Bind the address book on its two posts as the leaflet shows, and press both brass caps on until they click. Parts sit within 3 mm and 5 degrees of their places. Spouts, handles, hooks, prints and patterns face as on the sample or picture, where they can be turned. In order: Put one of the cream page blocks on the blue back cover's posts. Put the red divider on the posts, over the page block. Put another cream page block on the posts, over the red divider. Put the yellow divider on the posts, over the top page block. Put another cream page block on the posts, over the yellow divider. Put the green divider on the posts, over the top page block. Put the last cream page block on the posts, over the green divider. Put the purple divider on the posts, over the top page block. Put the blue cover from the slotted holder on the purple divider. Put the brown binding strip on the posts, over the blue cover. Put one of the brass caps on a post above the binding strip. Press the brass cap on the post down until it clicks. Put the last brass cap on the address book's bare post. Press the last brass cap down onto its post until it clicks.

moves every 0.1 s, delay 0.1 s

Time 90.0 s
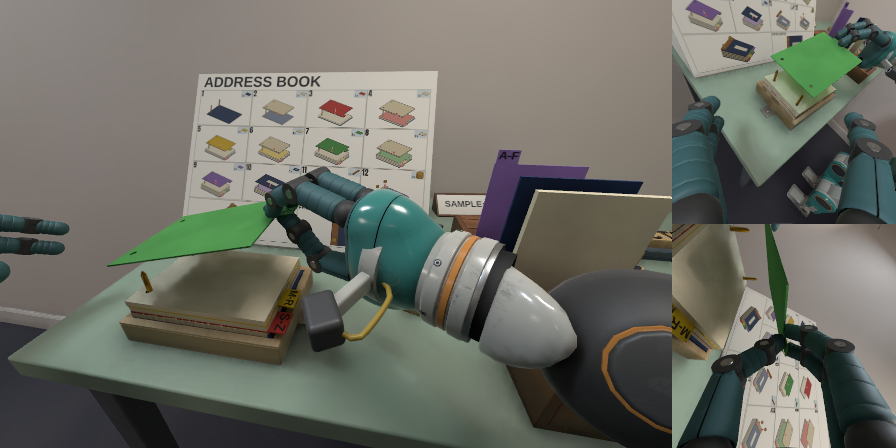C527 R488527307426501567491401492000t500494644i512506646m488506646e568552208 L429534300579544542557472423126t500575645i512426647m488426647e395540209 E506527

hold
hold
R500505500499501501500m500475485
R500510500
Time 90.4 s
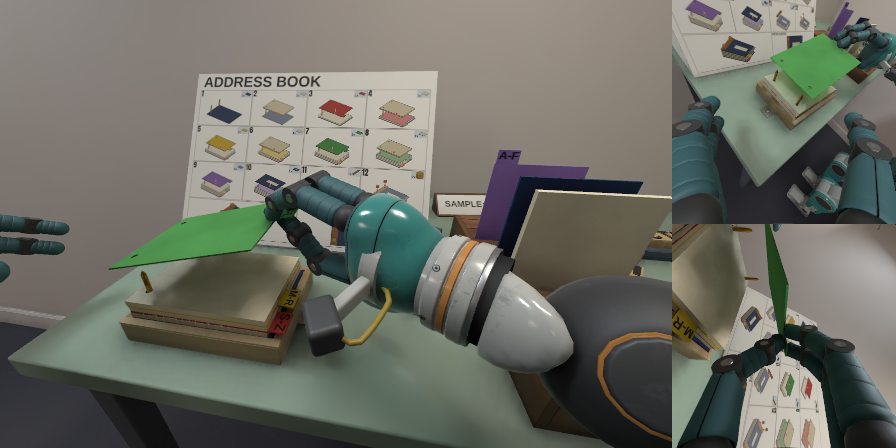C527 R488527307426501567491401492000t500494644i512506646m488506646e568552208 L429534300579544542557472423126t500575645i512426647m488426647e395540209 E506527

R499511500499501501500
R500510501
R500510500
R500509500
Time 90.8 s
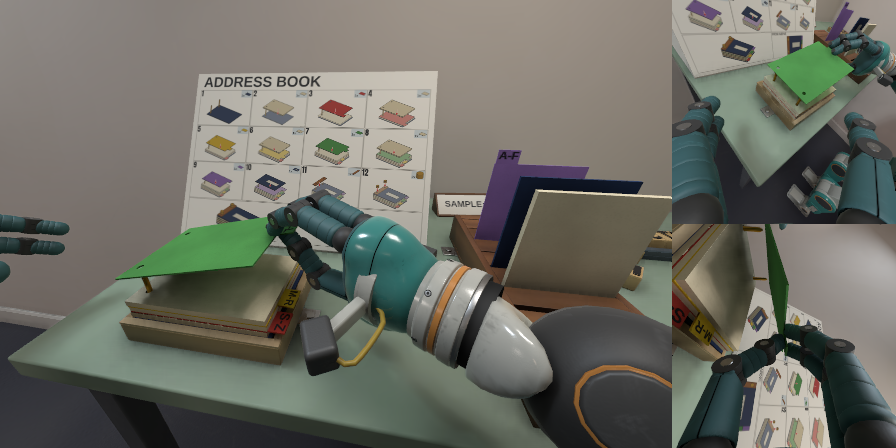C527 R488531308427501568492401493000t500494644i512506646m488506646e569552206 L429534300579544542557472423126t500575645i512426647m488426647e395540209 E506527

R500508500
R500509500
R501509500
R500508500
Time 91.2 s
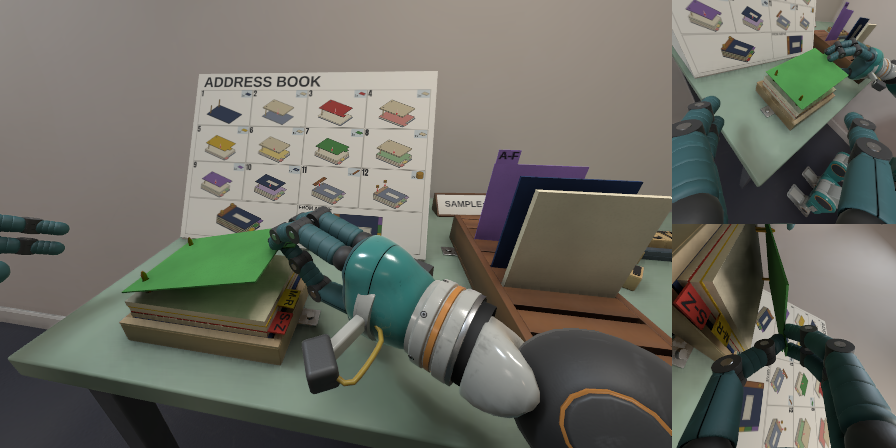C527 R488536308427501568492401493000t500494644i512506646m488506646e571551206 L429534300579544542557472423126t500575645i512426647m488426647e395540209 E506527

R500505500
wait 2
R500500500
Rt500521488i500480490m500481490
R499499500498500498500t500508496i500493497m500493497
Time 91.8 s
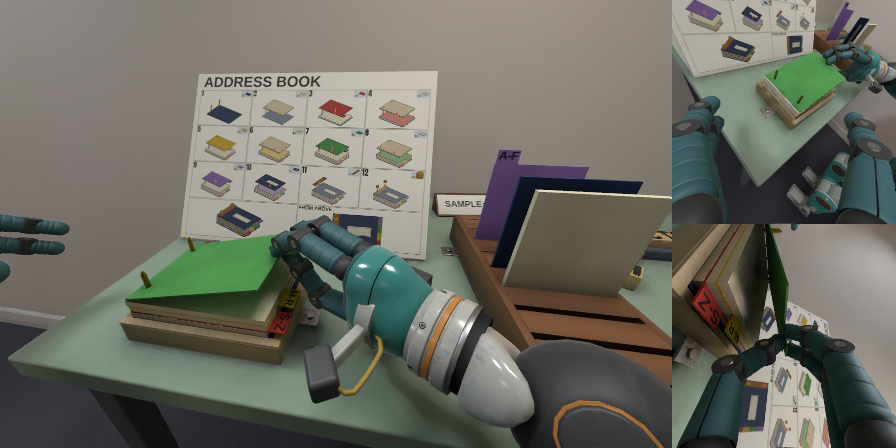C527 R488538308427501568492401493000t500494644i512506646m488506646e573551207 L429534300579544542557472423126t500575645i512426647m488426647e395540209 E506527

R499499500496500496500t500499500i500501500m500501500
R499500500493501492500t500498500i500502500m500502500
R499501500490502489500t500498500i500503500m500503500e465504493
R499502500488502487500t500497500i500504500m500504500
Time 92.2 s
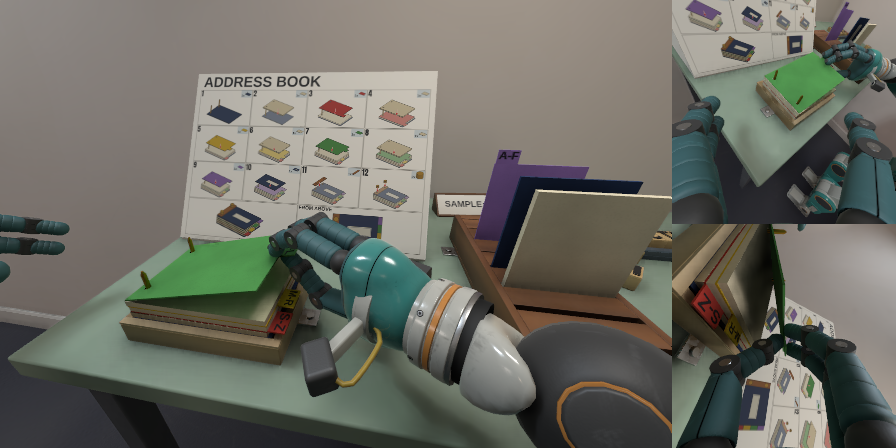C527 R488538308427507568488401497000t500492645i512507647m488508647e567552205 L429534300579544542557472423126t500575645i512426647m488426647e395540209 E506527

R500505500487502486500t500493500i500506500m500506500
R501505501487503486500
R502505501488502487500
R505503500490502489500
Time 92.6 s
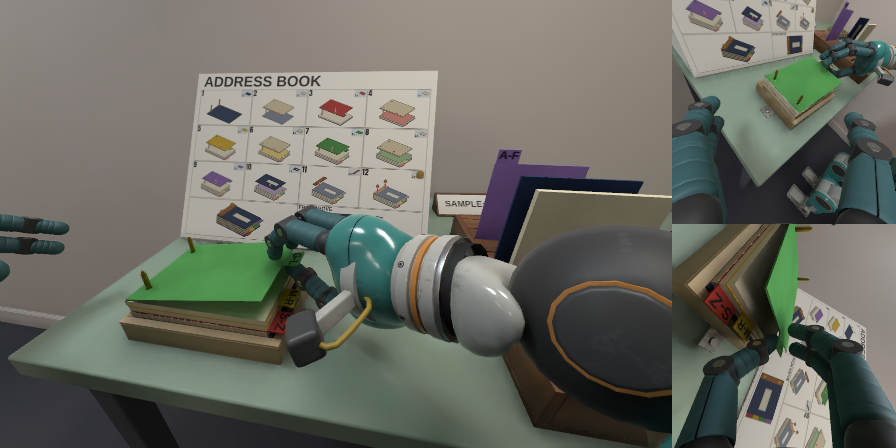C527 R488540308433533567469406515009t500487645i512512647m488512646e554552208 L429534300579544542557472423126t500575645i512426647m488426647e395540209 E506527

R508501499492501491500
R511499498495499493500
R513497497497496495500e507499511
R515494496499491496500e515498513
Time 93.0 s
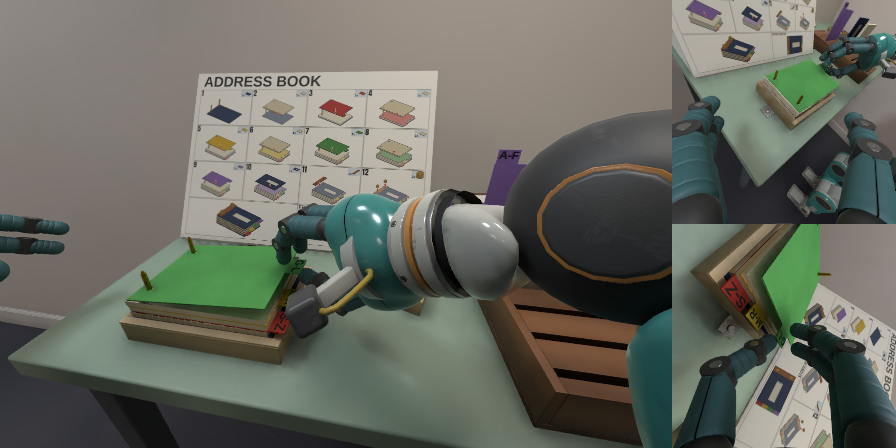C527 R491541307441552561455415529013t500484645i512514647m488515647e553551214 L429534300579544542557472423126t500575645i512426647m488426647e395540209 E506527

R516492495501487496500
R517489494503485496500
R518488492505484496500
R519487492506484496500
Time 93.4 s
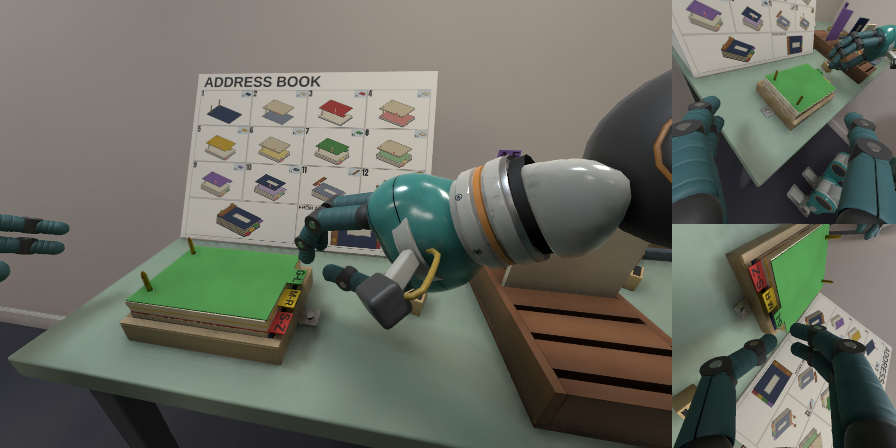C527 R498538304434555551446418519013t500484645i512514647m488515647e562550220 L429534300579544542557472423126t500575645i512426647m488426647e395540209 E506527

R519488492506485495500
R519488492506486495500
R519488492507487495500
R520488493508488494500
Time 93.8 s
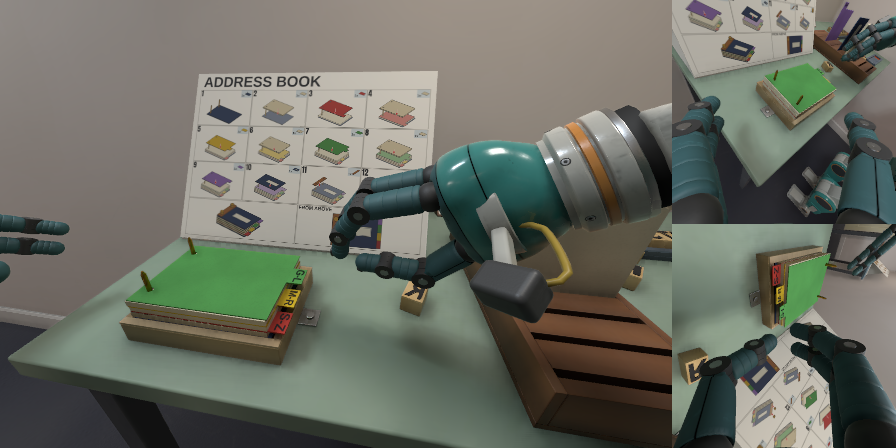C527 R506533300428556541438422498013t500484645i512514647m488515647e575547225 L429534300579544542557472423126t500575645i512426647m488426647e395540209 E506527

R520489493508488494500e522491506
R519489493508488494500e520491505
R519488493509489494500e521491504
R520488494509490494500e522490504
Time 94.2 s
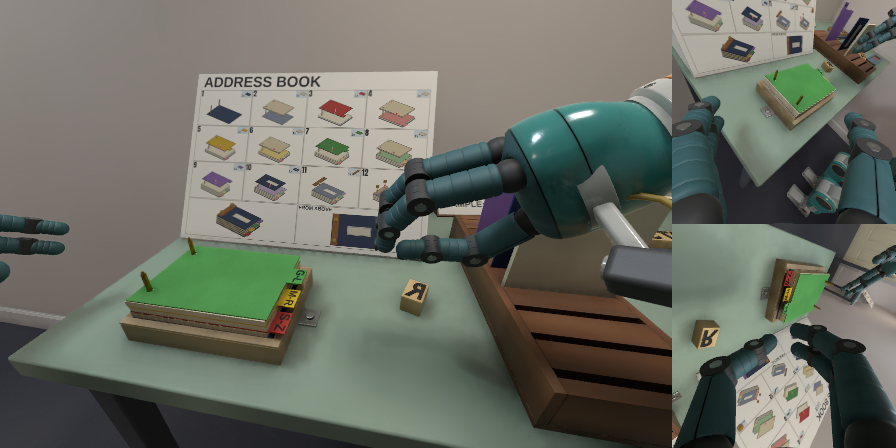C527 R515528297426558535434429477013t500484645i512514647m488515647e586543228 L429534300579544542557472423126t500575645i512426647m488426647e395540209 E506527

R520489494509490494500e521489503
R521488495509489494500e520489502
R521488496510489494500
R521489496510490494500
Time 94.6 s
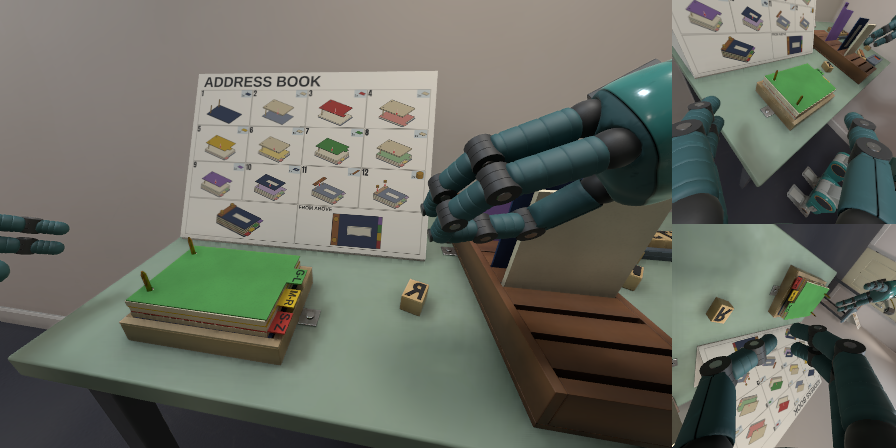C527 R524523294426560532433440457013t500484645i512514647m488515647e595539229 L429534300579544542557472423126t500575645i512426647m488426647e395540209 E506527

R521489496509490494500
R521489497509490493500
R522489499509490493500
R522490499509490493500
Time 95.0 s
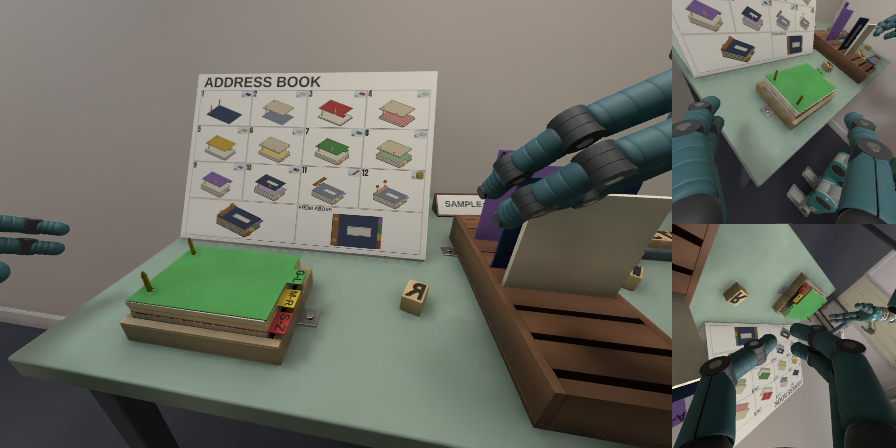C527 R532519293427562530435452442013t500484645i512514647m488515647e603533229 L429534300579544542557472423126t500575645i512426647m488426647e395540209 E506527

R522491500509489493500
R522491501509489493500e512489503
R523492502509490492500
R523494503509490492500
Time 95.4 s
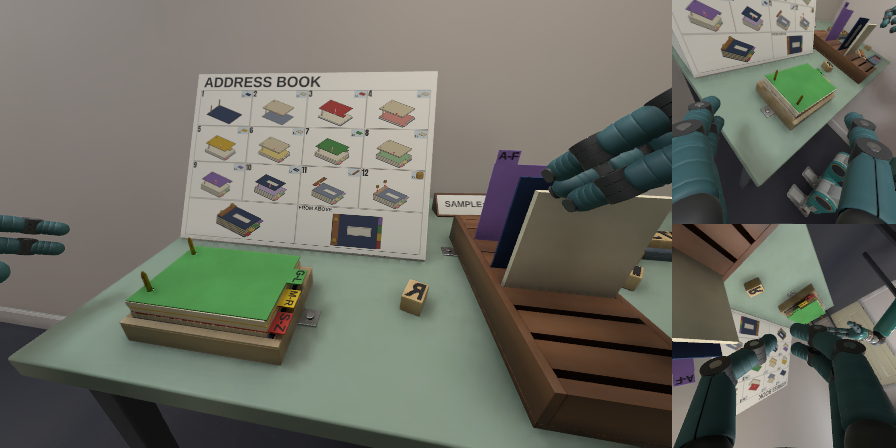C527 R543514292430566527442470424013t500484645i512514647m488515647e610527230 L429534300579544542557472423126t500575645i512426647m488426647e395540209 E506527

R524496504509489492500
R524498505509489491500
R524501507508490491500e515484498
R524504509508490491500e518481495
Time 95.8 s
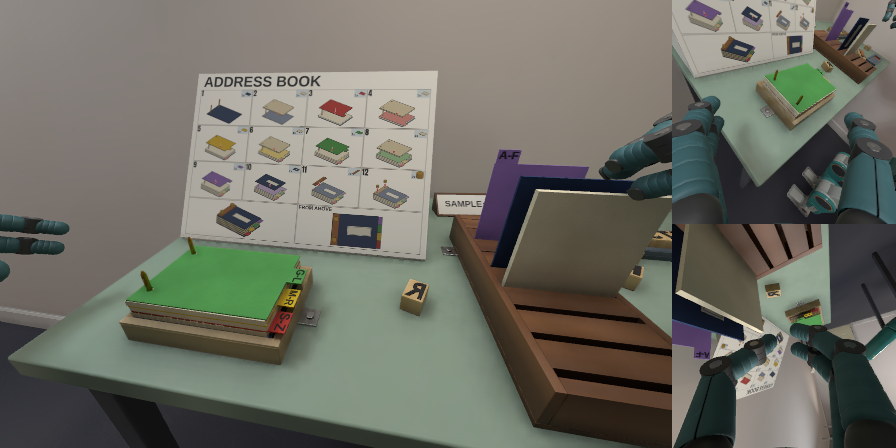C527 R553512294434571526453488413013t500484645i512514647m488515647e615522230 L429534300579544542557472423126t500575645i512426647m488426647e395540209 E506527

R524507510508489490500e515484495
R524509510508490490500
R523510511508491491500
R518509508506493493500
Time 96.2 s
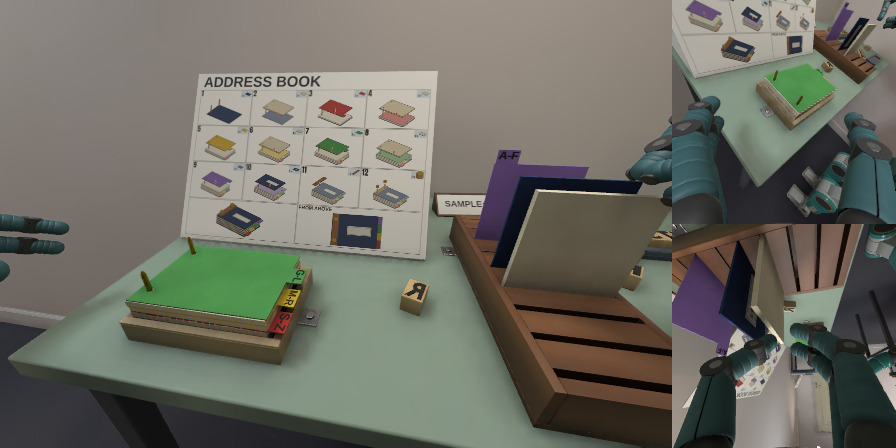C527 R564515298441577525466504406013t500484645i512514647m488515647e621515229 L429534300579544542557472423126t500575645i512426647m488426647e395540209 E506527

R511507505503495495500
R505503503
hold
R500500500501500500500
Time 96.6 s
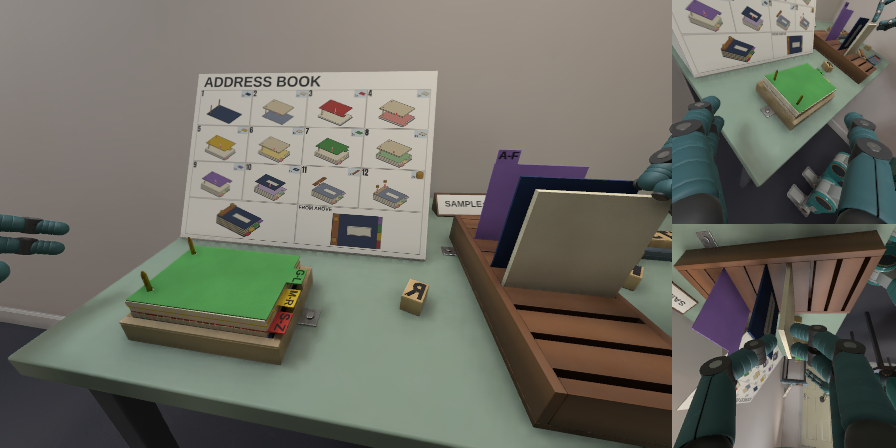C527 R569518301445580525474512404013t500484645i512514647m488515647e622514228 L429534300579544542557472423126t500575645i512426647m488426647e395540209 E506527

hold
hold
R497504501
R494508501500501500500
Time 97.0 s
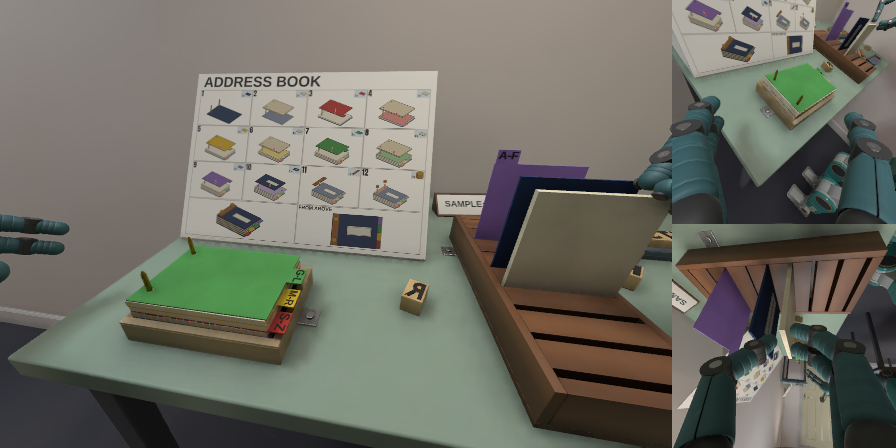C527 R569518301445579525474513404013t500484645i512514647m488515647e622514228 L429534300579544542557472423126t500575645i512426647m488426647e395540209 E506527

R492511501
R492512501
R493510501
R494508501
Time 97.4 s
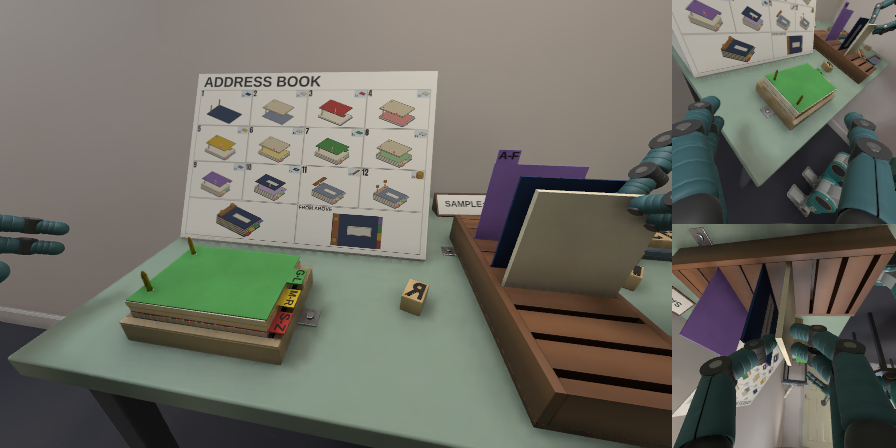C527 R567522301445579526474513404013t500484645i512514647m488515647e621517227 L429534300579544542557472423126t500575645i512426647m488426647e395540209 E506527

R497505501
hold
R500500500
Rt500503501i500496500m500496500
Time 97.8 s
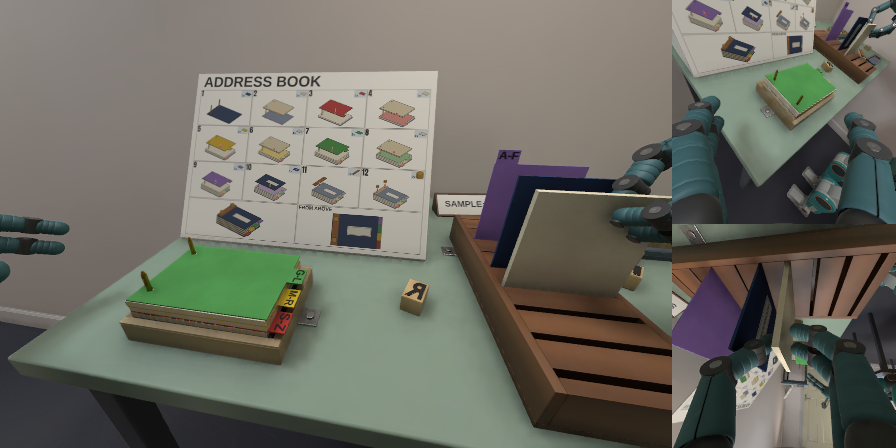C527 R565525301445579526474513404013t500484645i512514647m488515647e620518227 L429534300579544542557472423126t500575645i512426647m488426647e395540209 E506527

Rt500504501i500495500m500495500
Rt500504500i500495500m500495500
Rt500506500i500495500m500495500
Rt500506500i500495500m500495500
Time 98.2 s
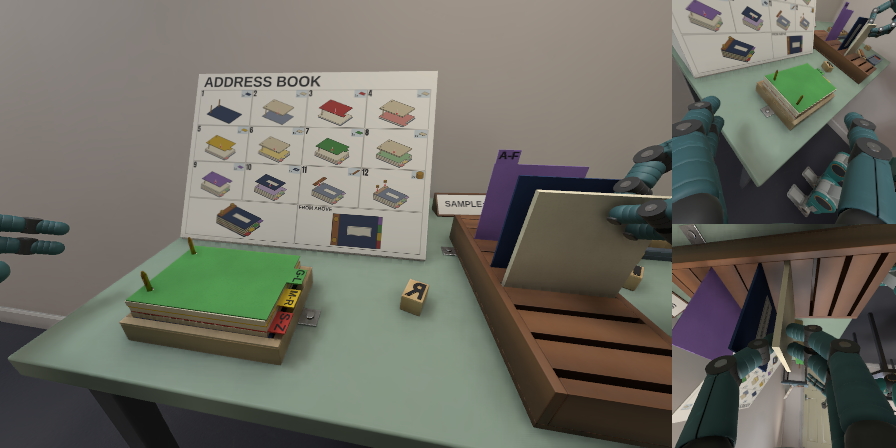C527 R565525301445579526473513404005t500488646i512510647m488510647e620518227 L429534300579544542557472423126t500575645i512426647m488426647e395540209 E506527

Rt500501499i500499499m500499499
Rt500512493i500490495m500490495
Rt500524485i500481489m500481490
Rt500531480i500475486m500476487
hold
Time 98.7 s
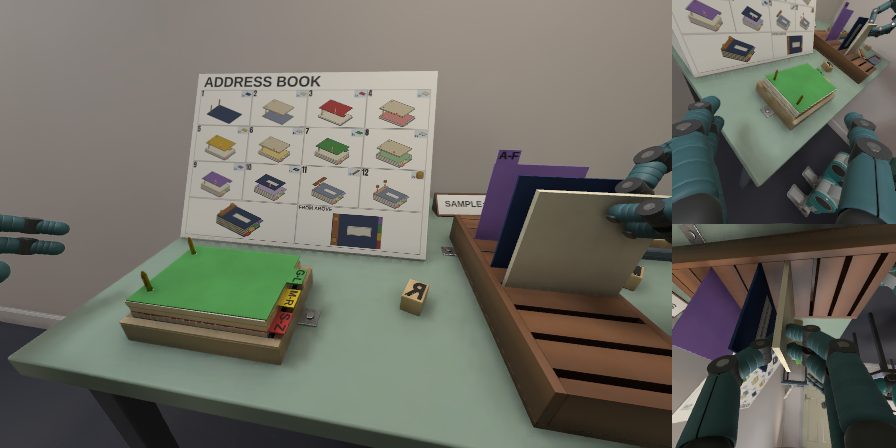C527 R565525301445579526474513404000t500490645i512508646m488508646e620518227 L429534300579544542557472423126t500575645i512426647m488426647e395540209 E506527

hold
R500495501499500500500
R500489501498499500500
R500480501496497500500
R500472500493496501500e510472520
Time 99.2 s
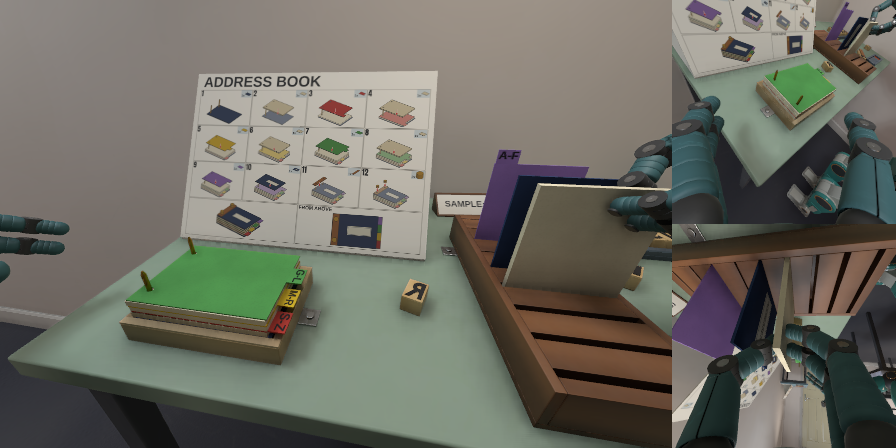C527 R565523302445580525474512404000t500491645i512508646m488508646e620516229 L429534300579544542557472423126t500575645i512426647m488426647e395540209 E506527

R497470499491497504500e509471519
R494473498490500507500e506477514
R488480496490504509500e505485506
R483487495491507511500e503495500
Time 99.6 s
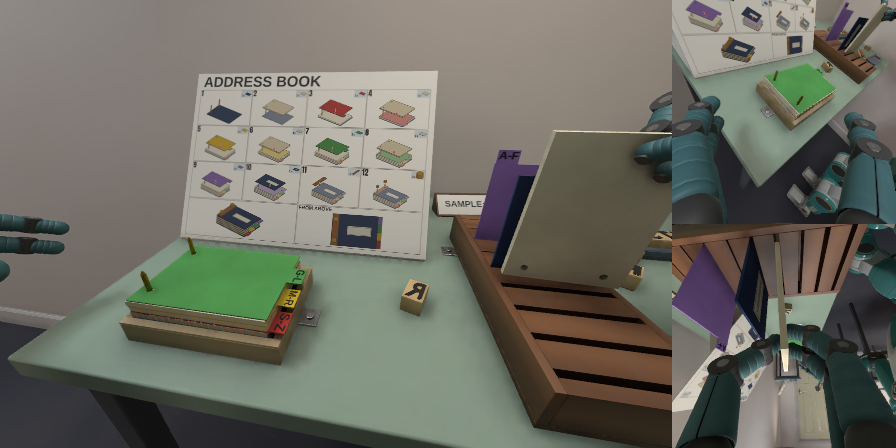C527 R563511301440579512478498403000t500492644i512508646m488508646e623506237 L429534300579544542557472423126t500575645i512426647m488426647e395540209 E506527

R479493495492509511500t500528482m500476486e498506498
R477497497492510511500
R475500498493510511500
R474503499493509510500
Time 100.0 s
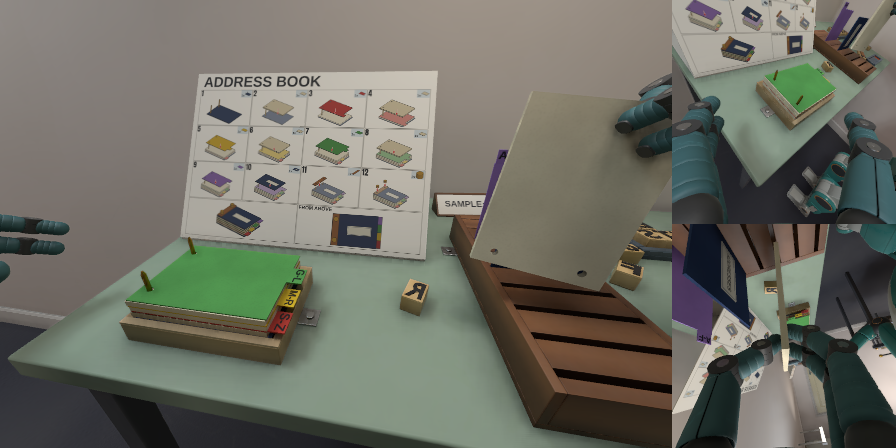C527 R554507299429570510467481407000t500492644i512508646m488508646e623506237 L429534300579544542557472423126t500575645i512426647m488426647e395540209 E506527

R473505499493510510500
R472506500493510510500
R472506500493510509500
R472506499492511509500
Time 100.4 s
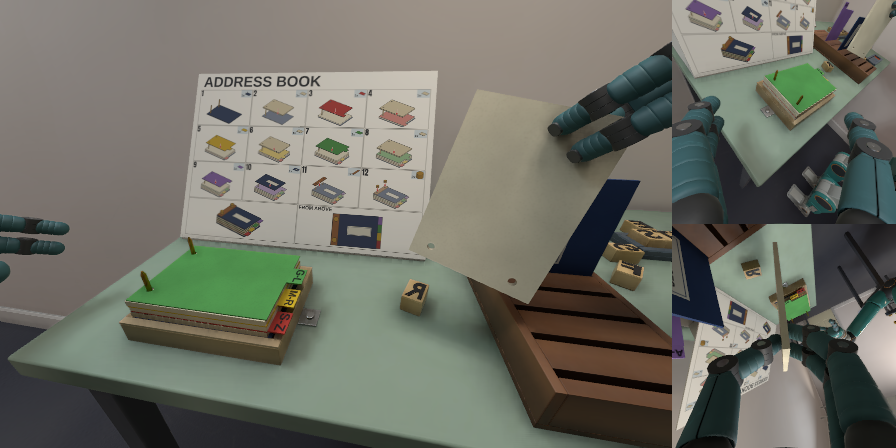C527 R543508299421560515458466416000t500492644i512508646m488508646e619514236 L429534300579544542557472423126t500575645i512426647m488426647e395540209 E506527

R471506499492511508500
R471507500492511507500
R471507500492511507500t500527483m500475485
R470508500492511507500
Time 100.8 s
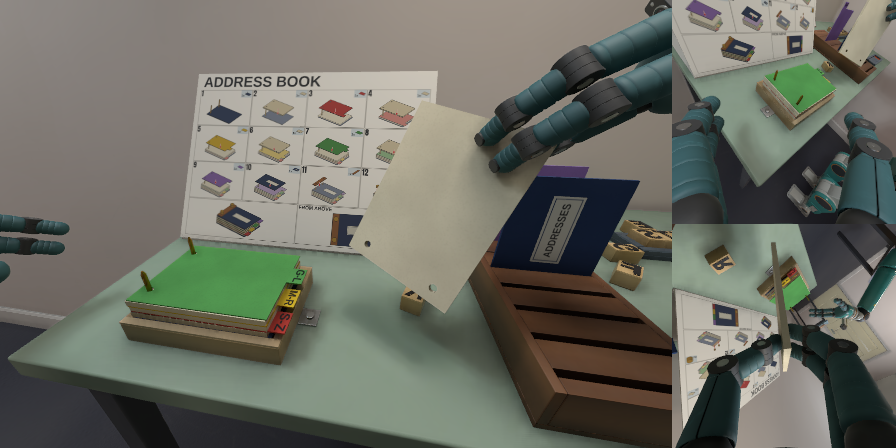C527 R530511299418553521450451428000t500492644i512508646m488508646e614520235 L429534300579544542557472423126t500575645i512426647m488426647e395540209 E506527

R470508500492511506500
R471508500491510505500
R471508501491510505500
R471508501490510505500e477516505
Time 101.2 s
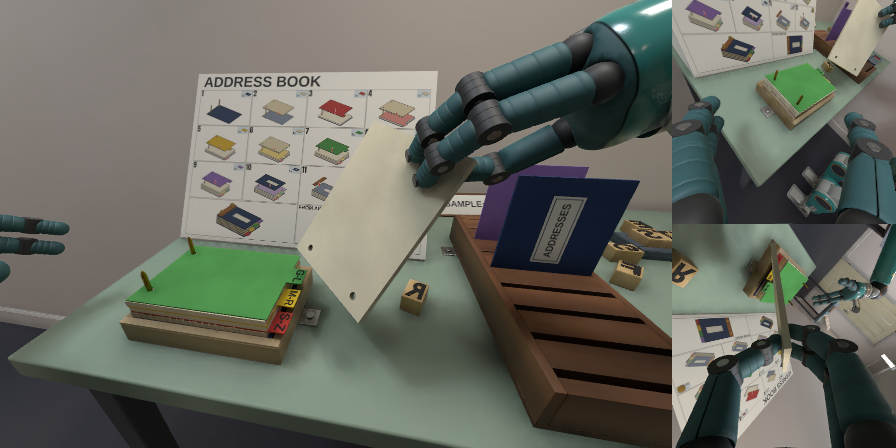C527 R517514299417549528445438444000t500492644i512508646m488508646e608526237 L429534300579544542557472423126t500575645i512426647m488426647e395540209 E506527

R472508501490510506500
R473508500491510506500
R474509500491510508500
R474508500492510510500
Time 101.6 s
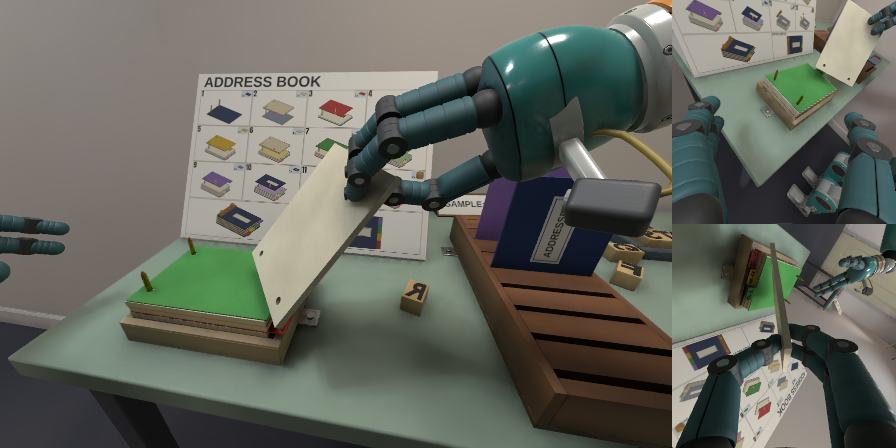C527 R505518300418546533443427462000t500492644i512508646m488508646e598533238 L429534300579544542557472423126t500575645i512426647m488426647e395540209 E506527

R475508500494510511500
R477507500496510512500
R480507499497510513500
R482506499498510513500
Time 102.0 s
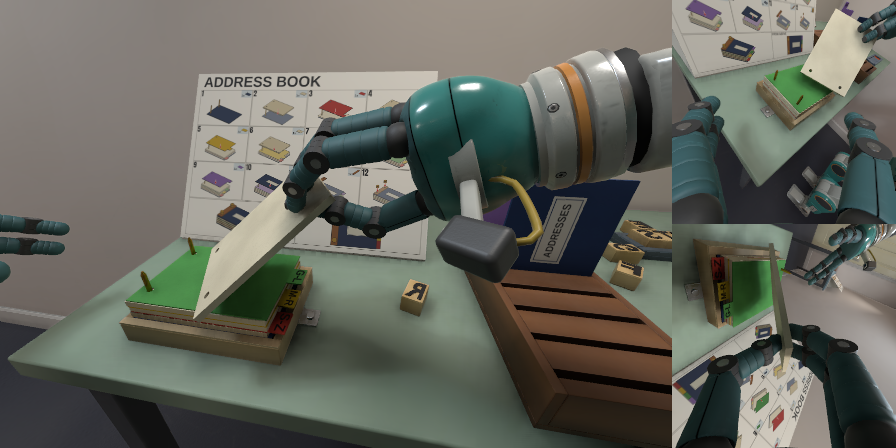C527 R494521300417537541452415478000t500492644i512508646m488508646e586541232 L429534300579544542557472423126t500575645i512426647m488426647e395540209 E506527

R483506499499510514500t500526484i500475486
R485505499500511514500
R487505498500511513500e467514461
R488503498500511513500e466510462
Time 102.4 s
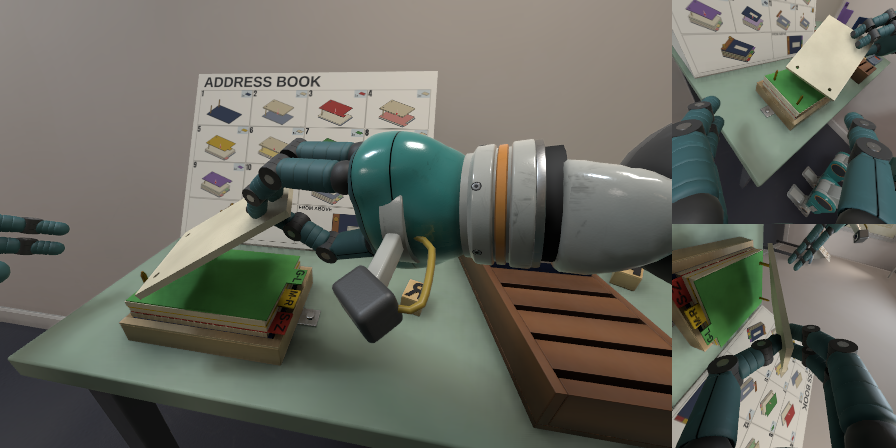C527 R486523301418521554467406486000t500492644i512508646m488508646e574549218 L429534300579544542557472423126t500575645i512426647m488426647e395540209 E506527

R489503498500511513500e467507463
R491503498499511512500
R493507498499509509500
R496510499499506506500
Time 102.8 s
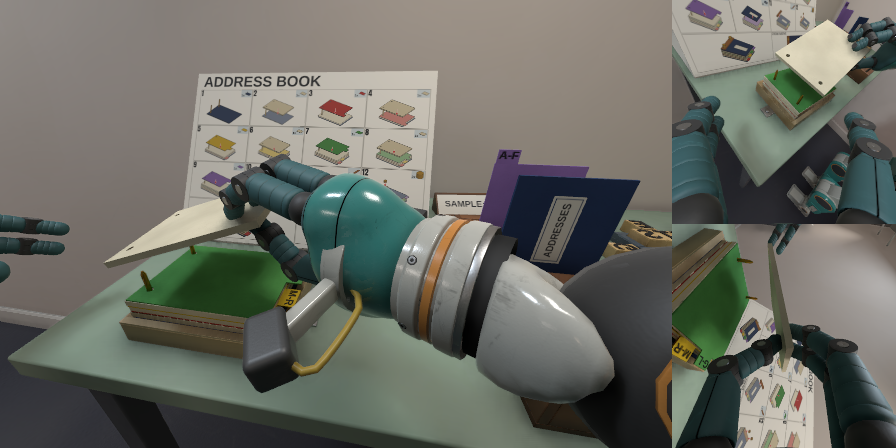C527 R482524300426506567484402491000t500492644i512508646m488508646e559552203 L429534300579544542557472423126t500575645i512426647m488426647e395540209 E506527

R498512499499503503500
R499510499
R500506500
hold
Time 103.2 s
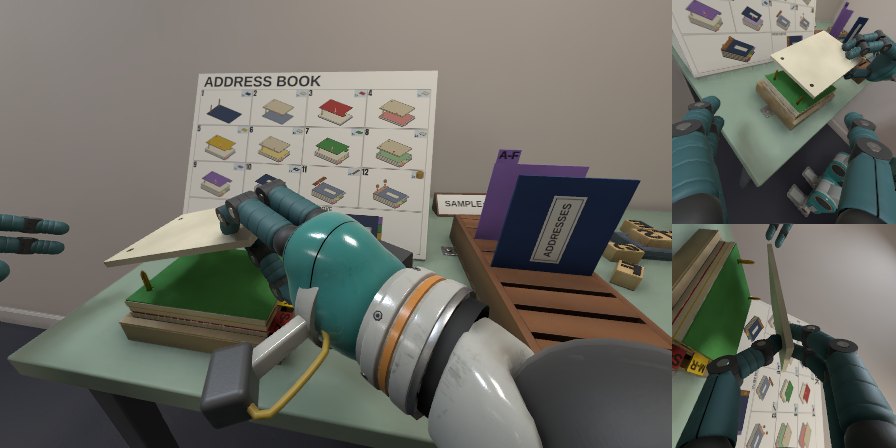C527 R481528300430503571489401493000t500492644i512508646m488508646e556552197 L429534300579544542557472423126t500575645i512426647m488426647e395540209 E506527

hold
hold
R499504499501501502500t500525485i500474485m500474484
R499508499501502503500
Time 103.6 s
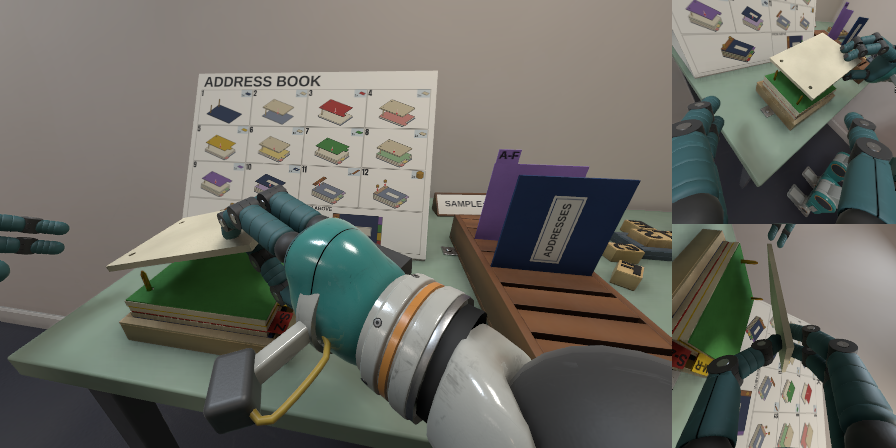C527 R481528300430503571489401493000t500492644i512508646m488508646e556552197 L429534300579544542557472423126t500575645i512426647m488426647e395540209 E506527

R500510499500502502500
R500510500500501501500
R500509500
R500508500
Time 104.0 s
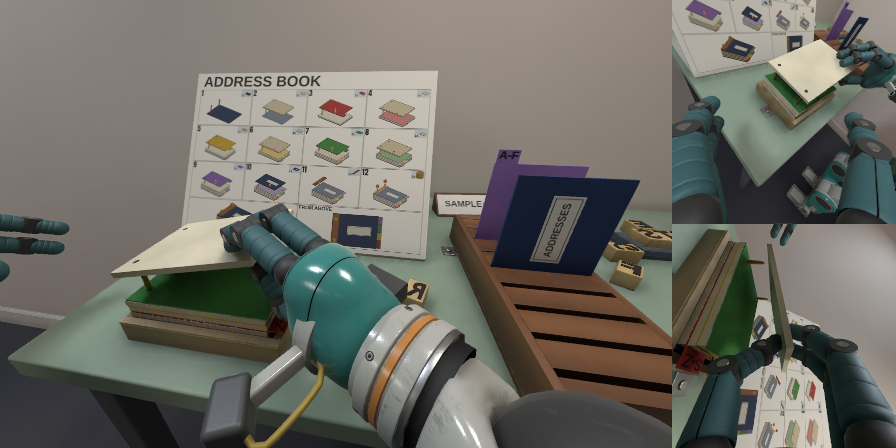C527 R481532300431501573491401493000t500492644i512508646m488508646e558552195 L429534300579544542557472423126t500575645i512426647m488426647e395540209 E506527

R500507500
R500507500
hold
R500501500
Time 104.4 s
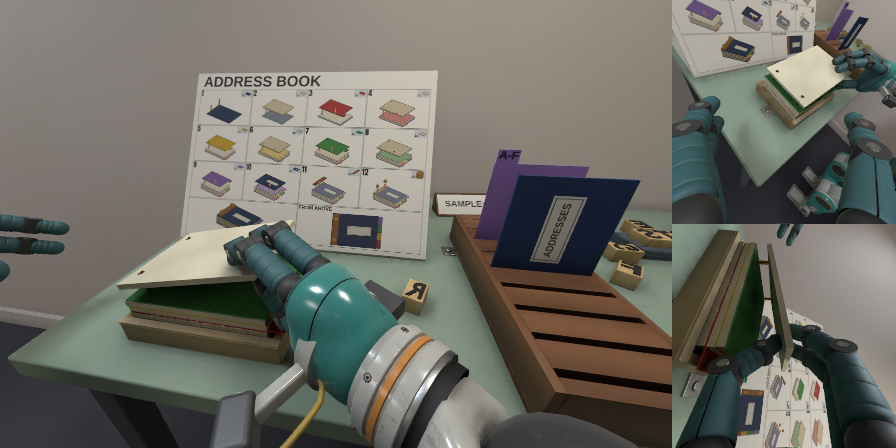C527 R481535300431501573491401493000t500492644i512508646m488508646e560552195 L429534300579544542557472423126t500575645i512426647m488426647e395540209 E506527

hold
R500500500
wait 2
Re508500505
Rt500520490i500479489m500478488e511500507
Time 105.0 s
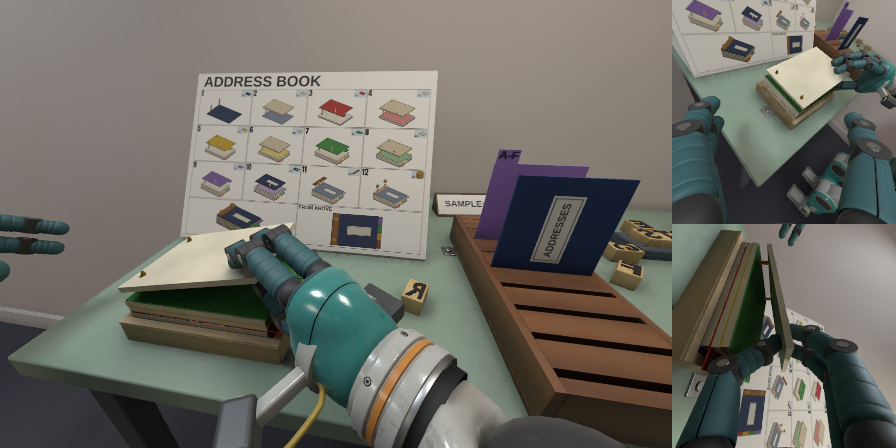C527 R481536300431501573491401493000t500492644i512508646m488508646e560552195 L429534300579544542557472423126t500575645i512426647m488426647e395540209 E506527

R500499500499500498500t500508496i500491496m500491496
R499499500496501496500t500499500i500501500m500501500
R499499500492501493500t500498500i500502500m500502500
R499500500489502490500t500498500i500503500m500503500
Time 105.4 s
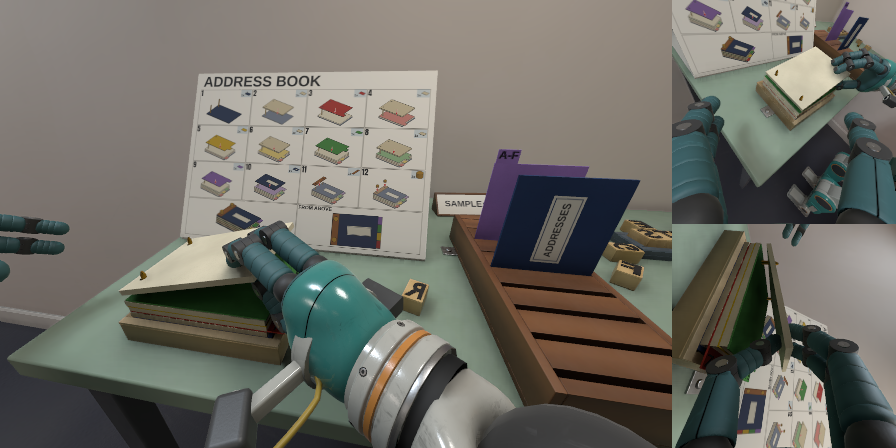C527 R481536300432504573488401495002t500490644i512509647m488509647e560552196 L429534300579544542557472423126t500575645i512426647m488426647e395540209 E506527

R499502500487502488500t500498500i500503500
R500504500487502487500i500502500e474498509
R501504501487502487500e486499519
R502504501487503487500t500500499e493499525
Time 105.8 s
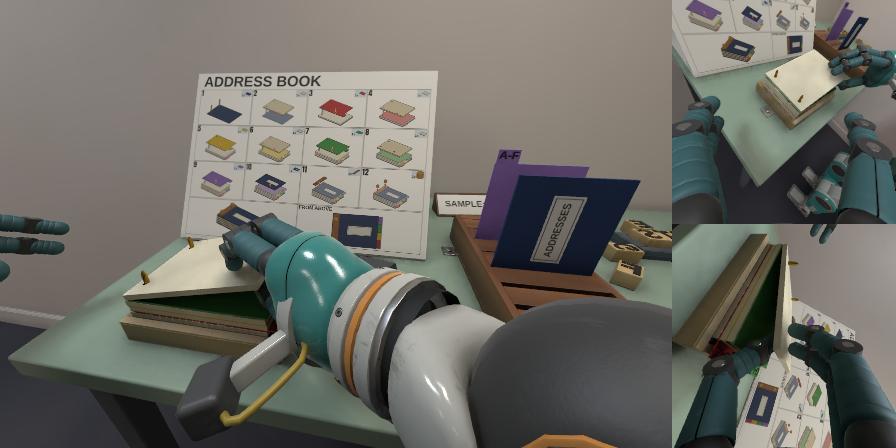C527 R481537300436529571472405513008t500487644i512512647m488512647e548552197 L429534300579544542557472423126t500575645i512426647m488426647e395540209 E506527

R505503500490502490500t500500499e499499523
R509501499492501492500e503500518
R512500499494501494500e504500514
R514498500496500495500
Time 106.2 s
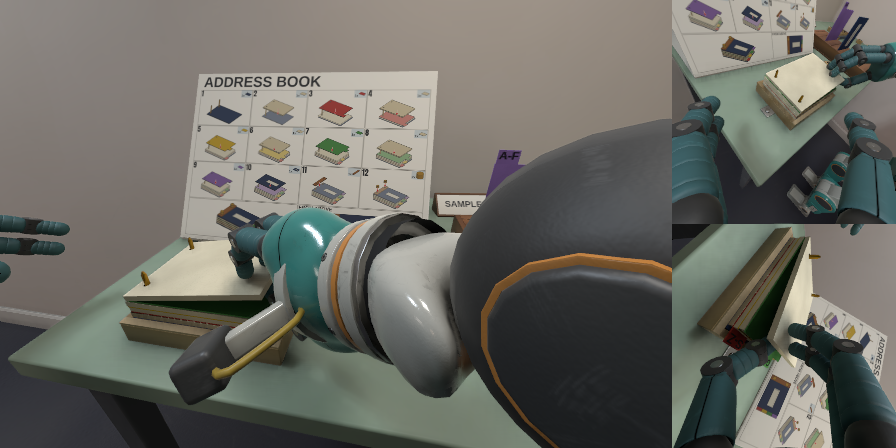C527 R483539300444549567459413529009t500486644i512512647m488512647e547552206 L429534300579544542557472423126t500575645i512426647m488426647e395540209 E506527

R517495502499496495500
R519491504502492494500
R521489507504489494500t500500501i500502500m500502500
R522487509505487494500t500499501
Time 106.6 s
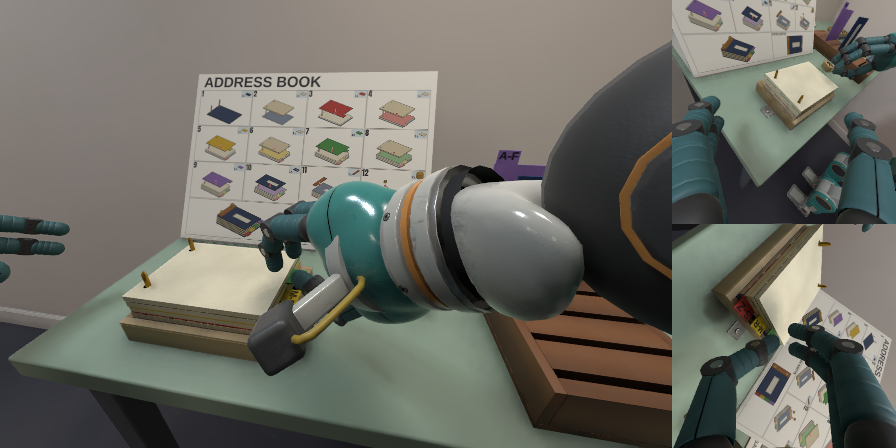C527 R491537301444555562449418526009t500487644i512513647m488512647e552552212 L429534300579544542557472423126t500575645i512426647m488426647e395540209 E506527

R523486510506486494500t500498501m500502500
R523485510506486494500t500498501
R523485510506486493500m500501500e529490526
R523485510506486493500
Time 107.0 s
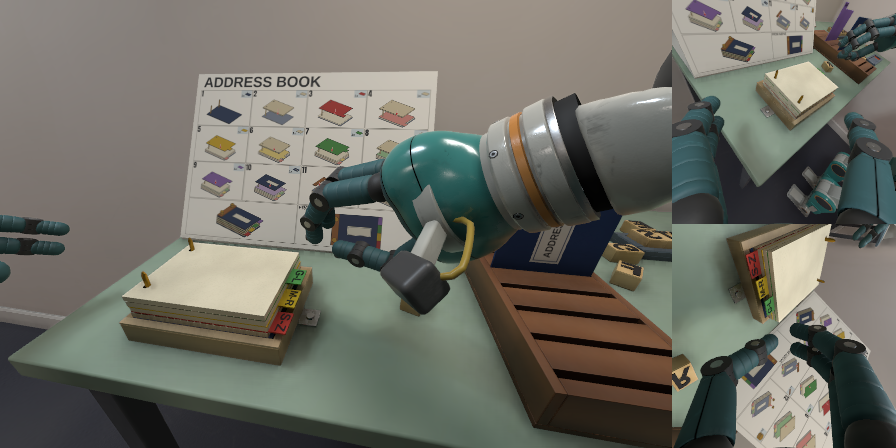C527 R499531304438555556439421510012t500485645i512514647m488514647e566549224 L429534300579544542557472423126t500575645i512426647m488426647e395540209 E506527

R523486510506486494500
R523486510506486494500t500501500i500499500m500499500
R523486510506486494500t500503499i500497499m500497499
R523486510506486494500t500501500i500499500m500499500
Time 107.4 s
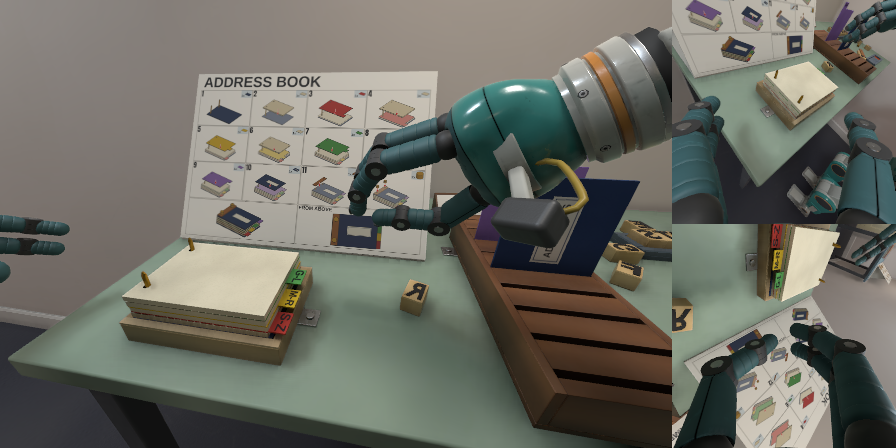C527 R511525308432557546431429486012t500485645i512514647m488514647e579543234 L429534300579544542557472423126t500575645i512426647m488426647e395540209 E506527

R522486510506486494500t500503499i500497499m500497499
R522486510506486493500t500500501i500500501m500500501
R523486510506486493500e518481517
R523486509506486494500e515482516
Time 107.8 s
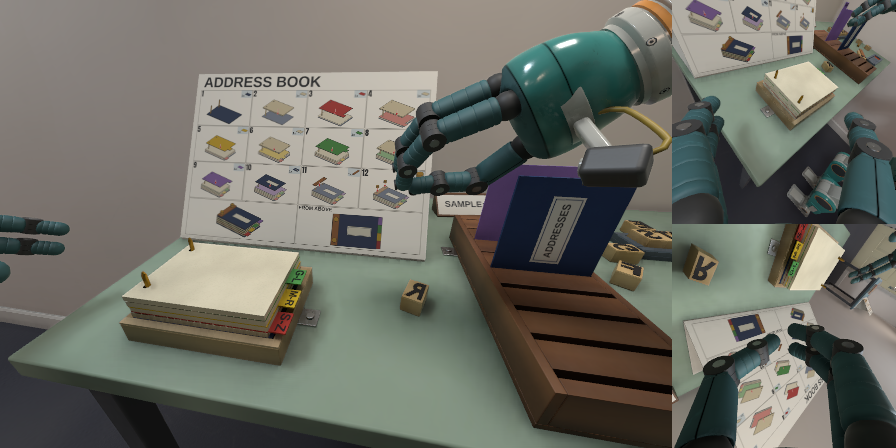C527 R520519312429560536430438465009t500487645i512512647m488512647e590535242 L429534300579544542557472423126t500575645i512426647m488426647e395540209 E506527

R522487509506486494500
R522487510507486493500
R522487510507486493500
R522488509506486493500
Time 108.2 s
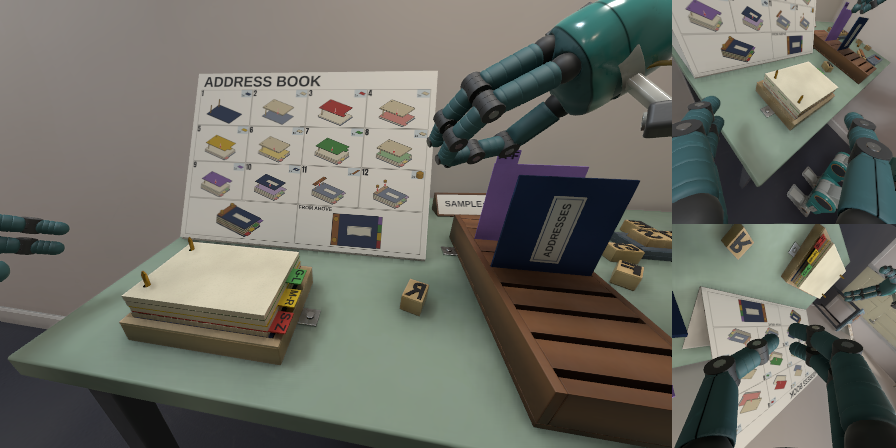C527 R530513316428564527434449444010t500486646i512513647m488513647e596526249 L429534300579544542557472423126t500575645i512426647m488426647e395540209 E506527

R521489509506486494500
R521490509506486494500
R521491509506486493500
R521490509506486493500e510475512
